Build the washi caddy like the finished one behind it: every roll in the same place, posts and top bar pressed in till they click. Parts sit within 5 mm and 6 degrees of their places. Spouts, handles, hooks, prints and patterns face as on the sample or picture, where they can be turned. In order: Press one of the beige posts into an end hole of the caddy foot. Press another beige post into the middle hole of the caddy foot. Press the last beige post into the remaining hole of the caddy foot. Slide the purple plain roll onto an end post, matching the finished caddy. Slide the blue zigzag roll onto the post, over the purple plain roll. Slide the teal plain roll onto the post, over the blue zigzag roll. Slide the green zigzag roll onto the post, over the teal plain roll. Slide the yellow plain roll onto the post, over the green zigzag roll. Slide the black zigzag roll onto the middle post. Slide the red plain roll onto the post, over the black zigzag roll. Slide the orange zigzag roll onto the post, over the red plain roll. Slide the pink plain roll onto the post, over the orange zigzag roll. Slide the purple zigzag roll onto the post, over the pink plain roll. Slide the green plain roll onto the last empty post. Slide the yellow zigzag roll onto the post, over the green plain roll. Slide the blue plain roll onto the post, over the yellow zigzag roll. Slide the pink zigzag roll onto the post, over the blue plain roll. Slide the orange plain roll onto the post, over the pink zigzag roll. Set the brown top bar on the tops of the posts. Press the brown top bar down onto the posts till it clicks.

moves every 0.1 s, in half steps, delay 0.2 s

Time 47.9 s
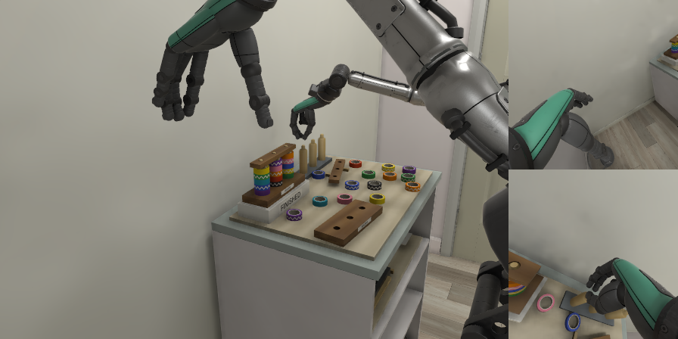C522 R532593569495600504425493566003t516539622i523557623m506557623r490540565l479540558e632562522 L487525373500600501583501444096t515512623i521394624m504394625r487393622l472396602e549532309

hold
hold
hold
hold
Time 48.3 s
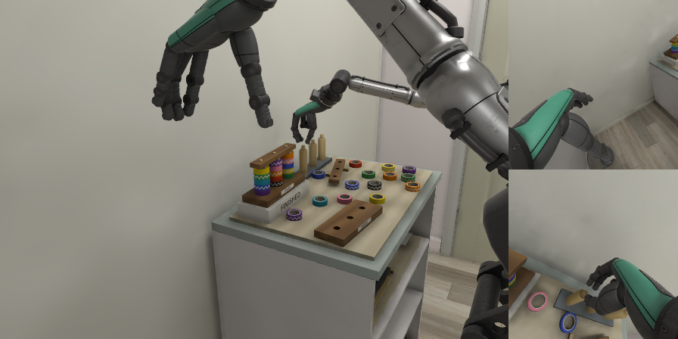C522 R534597572494600504425493566015t515532624i523562625m506561625r490540566l479539560e632563522 L487525373500600501583501444096t515512623i521394624m504394625r487393622l472396602e549532309

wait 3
R498502498502500500500t500501500
R498504498t500506499i500497499m500498499r500500499l500500499
R500510498t500502500i500498500m500498500r500500499l501500500
R500514498t500502500
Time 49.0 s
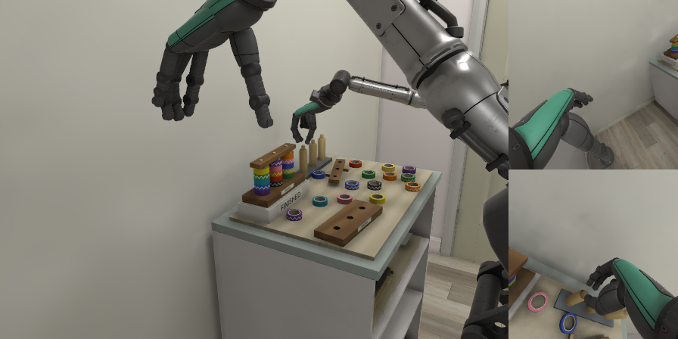C522 R533597572494600505425492566014t515532624i523562625m506561625r490540566l479539560e632563522 L487525373500600501583501444096t515512623i521394624m504394625r487393622l472396602e549531309

R500518500t500506498i500497499m500497499r500500498l500500498
R500520500t499500500i500499500m501500500r500500501l499500500
R500518500t500505499i500498499m500498499r500500499l500500499
R500514500t501505498i499497499m500497499r500501498l501501498
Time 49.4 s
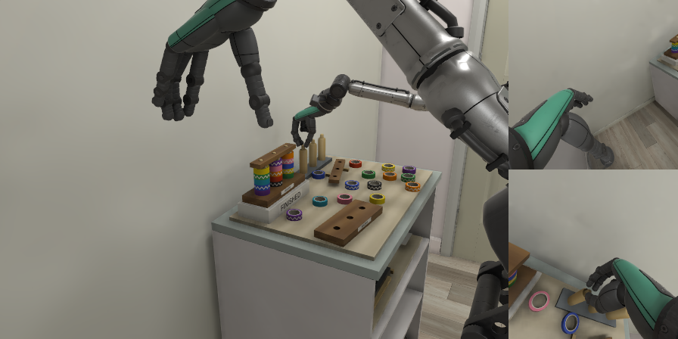C522 R533600572494600505425492566006t515537623i523559625m506558624r490540565l479539558e632564521 L487525373500600501583501444096t515512623i521394624m504394625r487393622l472396602e549532309

Rt501508498r500500497
Rt501508498i499496499m500496499r500500497l501500497
Rt501508498r500500497l500500498
Rt501510497i499495499m500495499l500500498
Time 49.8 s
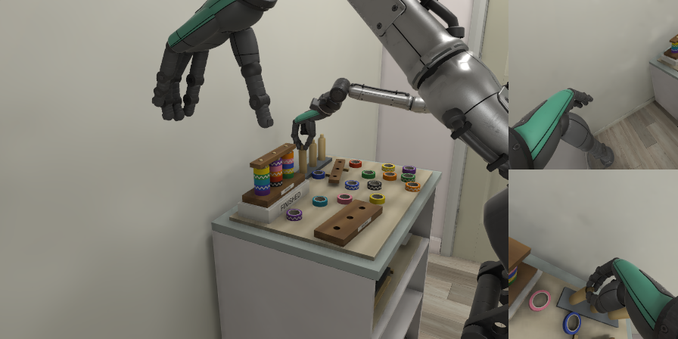C522 R533602572494600506425492566005t515538623i523558624m506558624r490541563l479540557e632565521 L487525372500600501583501444096t515512623i521394624m504394625r487393622l472396602e549531309

Rm500495498r500500497l500500498
R500500500i499494498l500501498
R500492500t501511496m499494498r500501497l500501498
R498474500
R499456496r500501498l500501498
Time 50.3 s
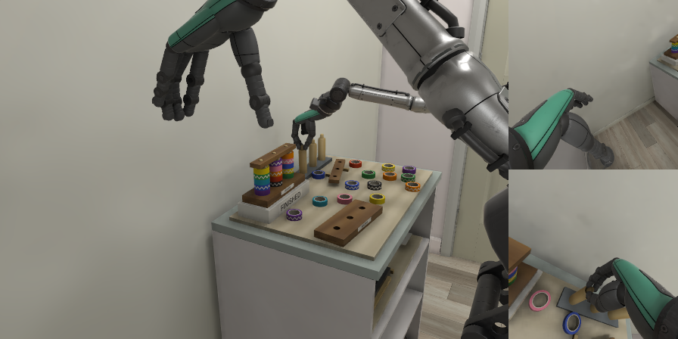C522 R533602572494600506425492566004t515539623i523558625m507557624r490540559l479540554e632565521 L487525373500600501583501444096t515512623i521394624m504394625r487393622l472396602e549532309

R503440472
R507432446
R510456418t501511496i499494498m500496498r499501499
R510488398
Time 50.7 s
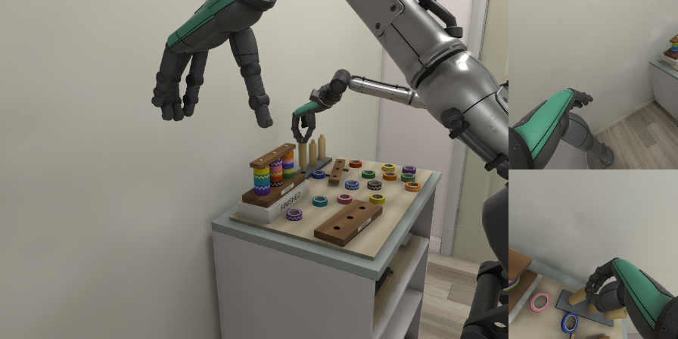C522 R533594570494600505425492566003t515539623i523558625m506556624r490541557l478541551e633563522 L487525373500600501583501444096t515512623i521394624m504394625r487393622l472396602e549531309

R512506388e525520497
R512506388e519518496
R512508388e510520492
R510508386e502522488
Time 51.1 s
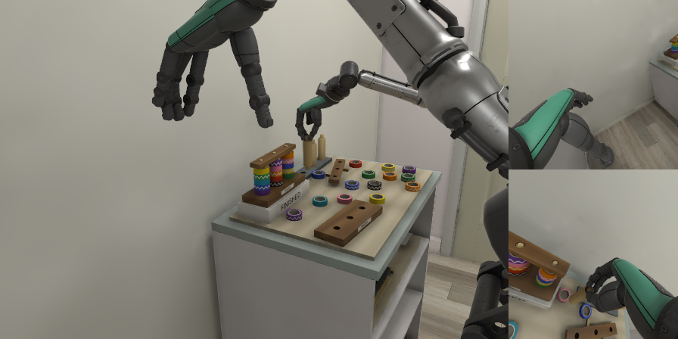C522 R535589549494600506425491566003t515539623i523558625m506556624r490542556l478542551e638566522 L487525373500600501583501444096t515512623i521394624m504394625r487393622l472396602e549531309

R510506386
R510508386
R510508386
R510508386
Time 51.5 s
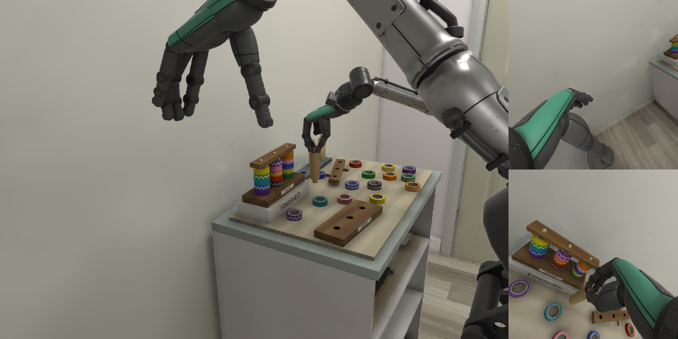C522 R537590525494600506425491566003t515539623i523558625m506556624r490542556l478542551e639570520 L487525373500600501583501444096t515512623i521394624m504394625r487393622l472396602e549531309

R510506388
R510506390
R512506390e462518468
R511506394e460514466
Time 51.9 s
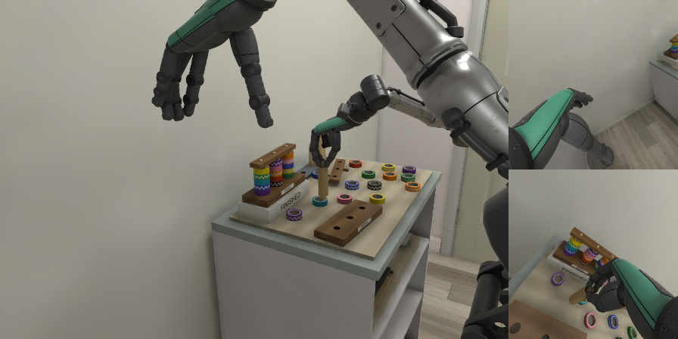C522 R539592501494600506425491566003t515539623i523558625m506556624r490542556l478542551e634576514 L487525373500600501583501444096t515512623i521394624m504394625r487393622l472396602e549531309

R509504416
R506502440500500500500
R504508468
R502510490
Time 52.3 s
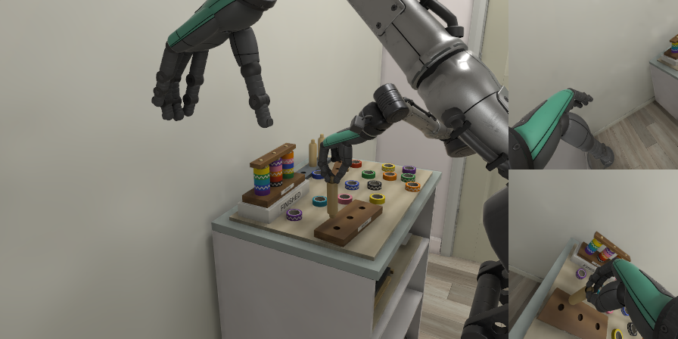C522 R541593479494600506425492566002t515539623i523558625m506556624r490542556l478542551e626579507 L487525373500600501583501444096t515512623i521394624m504394625r487393622l472396602e549531309

R500508500
hold
hold
hold
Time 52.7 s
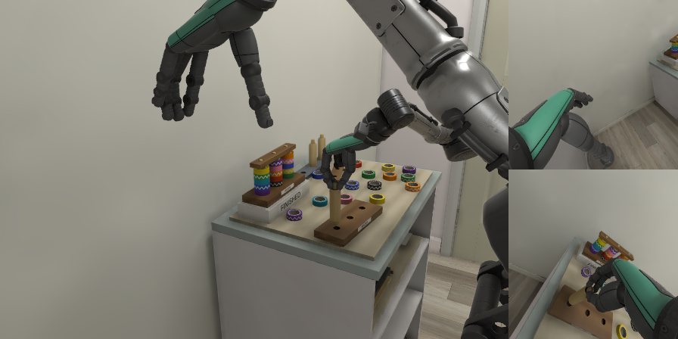C522 R542595475494600506425492566002t515539623i523558625m506556624r490542556l478542551e625581505 L487525373500600501583501444096t515512623i521394624m504394625r487393622l472396602e549531309

R504504501
R506510501
R504514501
R502514500
R502514500
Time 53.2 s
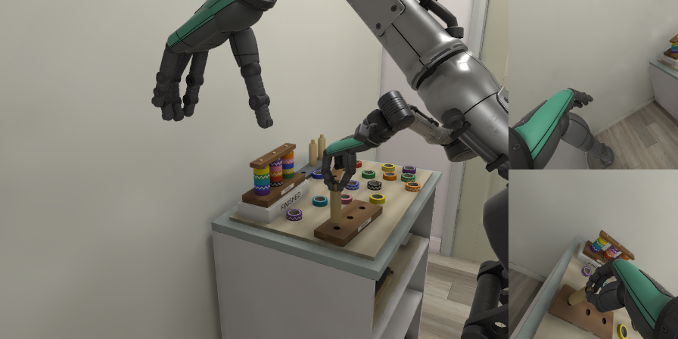C522 R542596475494600505425492566002t515539623i523558625m506556624r490542556l478542551e626581505 L487525373500600501583501444096t515512623i521394624m504394625r487393622l472396602e549531309

R500512500
R500508500500500498500
Rt500511496i499493498m500497499r500501499
hold
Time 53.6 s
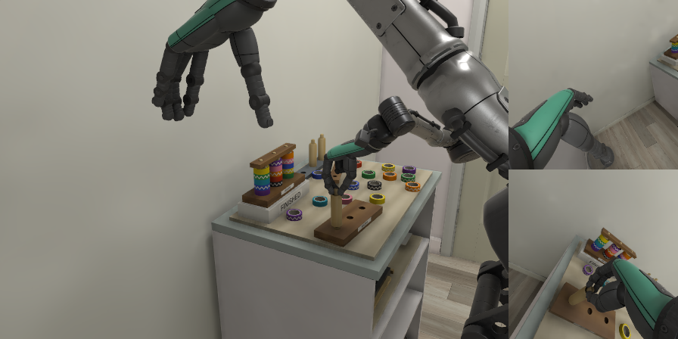C522 R542598475493600505425491566002t515539623i523558625m506556624r490542556l478542551e628582505 L487525373500600501583501444096t515512623i521394624m504394625r487393622l472396602e549531309

hold
R502504498t500513495i498492497m500496498
R503504496
R503508496t500514495i498491497m500495498
R502512498
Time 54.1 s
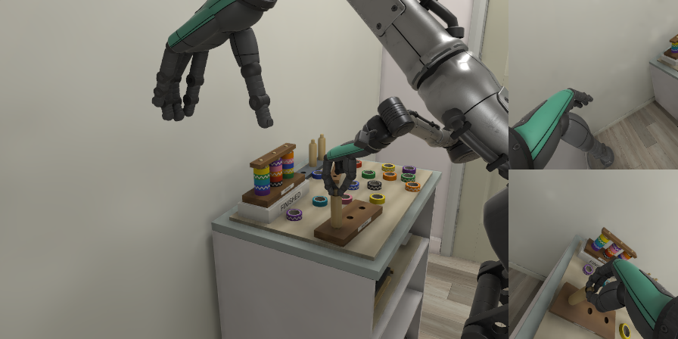C522 R543599475494600506425492566002t515539623i524558625m506556624r490543556l478542551e627582505 L487525373500600501583501444096t515512623i521394624m504394625r487393622l472396602e549531309

R502518500
R502524500
R502528500
R502532500
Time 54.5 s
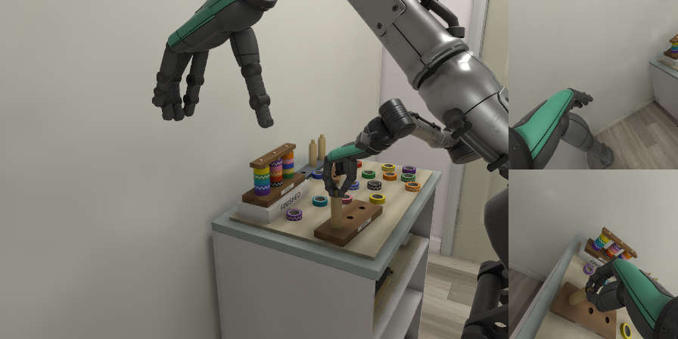C522 R543600475493600506425491566002t515540623i523558625m506556624r490543556l478542551e628582505 L487525372500600501583501444096t515512623i521394624m504394625r487393622l472396602e549531309

R502532500t502513495i499492497m500494497
R502536500
R500536502
R500536502
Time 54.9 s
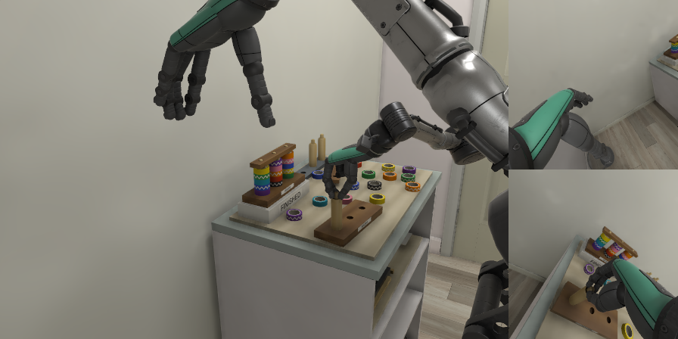C522 R543601474492600506425490566002t515540623i524558625m506556624r490543556l478542551e629583505 L488525372499600501583501444096t515512623i521394624m504394625r487393622l472396602e549531309

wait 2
R500528502t501506498i499496499m500497499
R500518502t500501500i500500501m500499500
R498508502t500499500i500501500m500501500
R498500502t500498500i500502500m500502500
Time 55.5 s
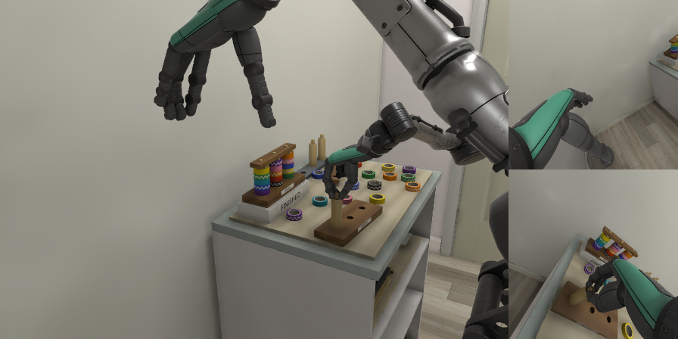C522 R543601474493600506425491566002t515540623i524558625m506556623r490543556l478542551e629583505 L488525372499600501583501444096t515512623i521394624m504394625r487393622l472396602e549532309

R500498500t500498500i500503499m500503500
R500494500i500502500m500502500e497492505
R500478500
R500462510
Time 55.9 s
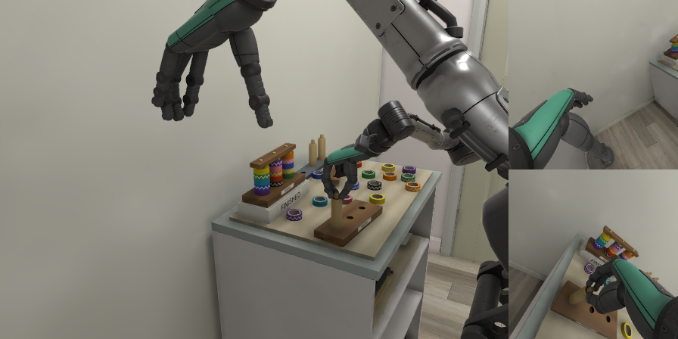C522 R543601474494600506425492566007t515537623i524560625m506559623r490543556l478542551e628583505 L487525373500600501583501444096t515512623i521394624m504394625r487393622l472396602e549531309

R499466545t500499500i500501500r500499501l500499501
R500478582t500497501m500501501r500499502
R500490604t500496501m501502501r500499505l501498505
R501498610t500496501i499500500m501502501r500499504l501499504
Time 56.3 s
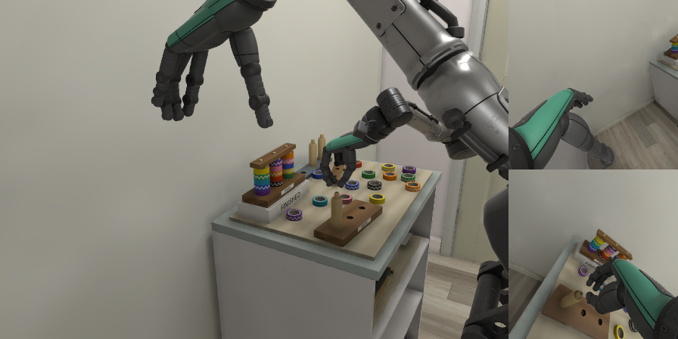C522 R543594481495600506425492566008t515537623i524561625m506559623r490542556l478541551e627580507 L487525372500600501583501444096t515512623i521394624m504394625r487393622l472396602e549531309

R500500612r500499507l501498504e551476539
R501500610m500501501l501499503e548474536
R501500610500500502500t500499501r500499505
R501502610r500500502l500500502
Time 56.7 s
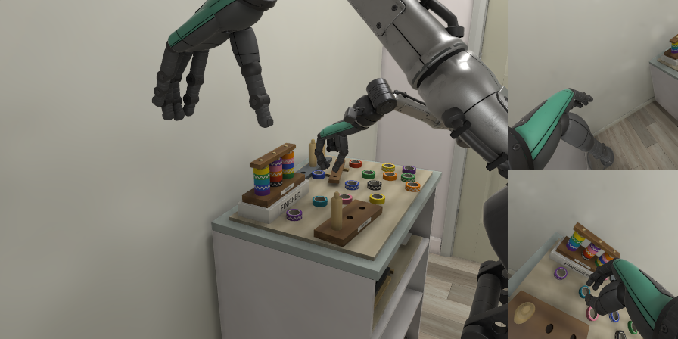C522 R543594504495600506425492566013t515533624i524562625m506561625r490541563l479539556e638576515 L487525373500600501583501444096t515512623i521394624m504394625r487393622l472396602e549531309

R501502610
R501502610l500500501
R499502610l500500501
R499502610500498500500
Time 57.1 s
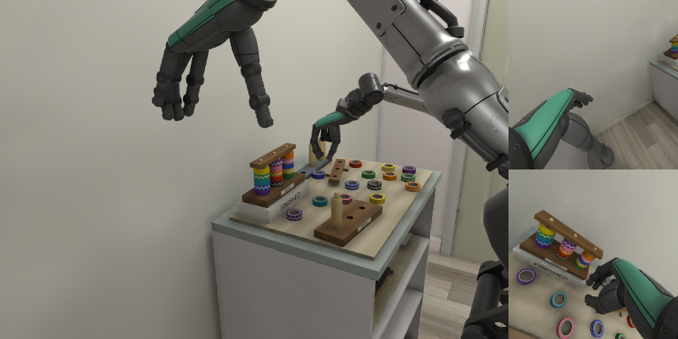C522 R543594528494600505425492566015t514532625i523562625m506562625r490540566l478539559e645571520 L487525373500600501583501444096t515512623i521394624m504394625r487393622l472396602e549531309

R501500610
R501500610
R499502608
R499502608e480478508
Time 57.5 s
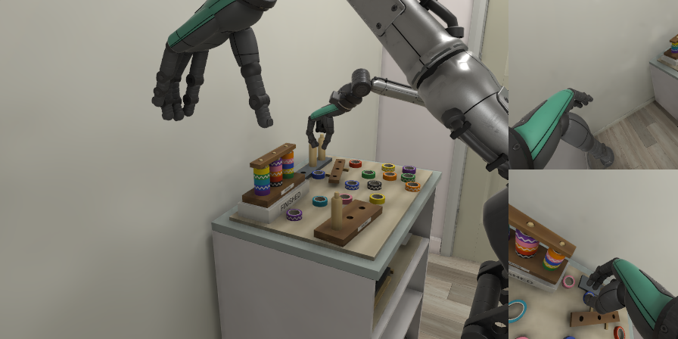C522 R543594552495600505424493565015t514532625i523562625m506562625r490540566l478539559e647567523 L487525373500600501583501444096t515512623i521394624m504394625r487393622l472396602e549531309

R499502608
R498502602
R498500581
R499502555
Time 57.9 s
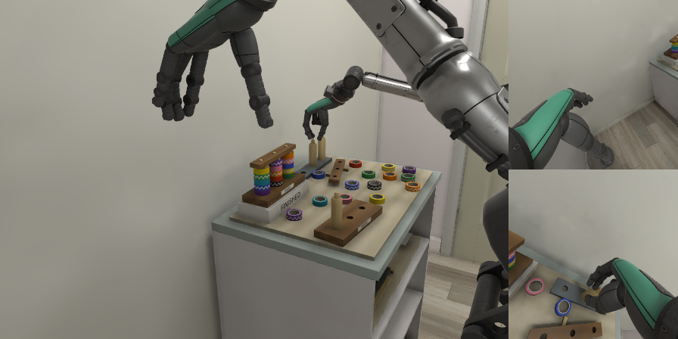C522 R543595576495600504424493565014t514532625i523562625m506562625r490540566l478539559e642563524 L487525373500600501583501444096t515512623i521394624m504394625r487393622l472396602e549532309

R498506528
R498510508
hold
hold
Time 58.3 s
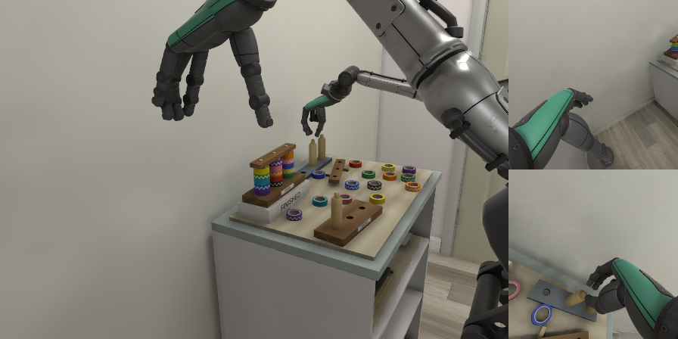C522 R543595587494600505424493565014t514532625i523562625m506562625r490540566l478539559e635559524 L487525373500600501583501444096t515512623i521394624m504394625r487393622l472396602e549532309

hold
hold
R500504500t501503499i500499500m500499500
R502510500t501508498i500497499m500497499r500500499l501501499
R502514500t501502500i500499500m500499500r500500501l501500500
